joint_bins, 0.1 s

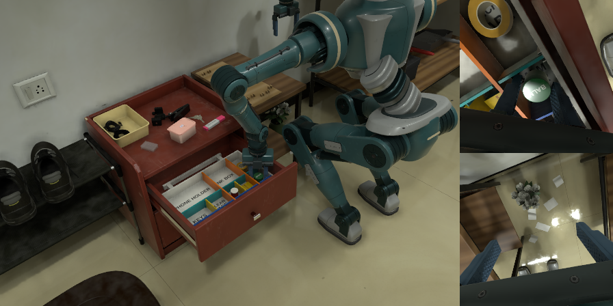R joints 91 15 -98 53 -84 85 -143, 604 -130 598, -1 0 -100, -1 -100 0, 110. L joints 38 89 -116 119 23 -32 31, 115 406 331, 1 0 -100, -63 -77 0, 41. Torso joints 52. Base. Camera -805 1071 1386, 66 -40 -64, -56 -83 -7

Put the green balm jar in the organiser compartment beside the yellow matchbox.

128 128 128 128 128 128 128 255 128 129 128 129 128 128 127 117 128 128 128 128
